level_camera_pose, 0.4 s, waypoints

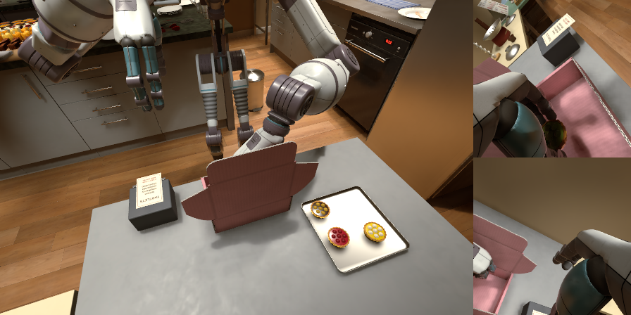R -180 221 438, 0 100 0, 13 0 -99, 119, tips 21 -14 152, 30 130 154, 6 130 155. L 29 505 385, 17 98 -13, 91 -11 39, 50, tips 22 -23 153, 30 -93 154, 6 -94 154. Base. Camera 610, -4 72 69, 100 6 0
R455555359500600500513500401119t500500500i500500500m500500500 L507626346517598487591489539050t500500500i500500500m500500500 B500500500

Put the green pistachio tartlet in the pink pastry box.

L510641345518598487591489539035t500496500i500502500m500502499
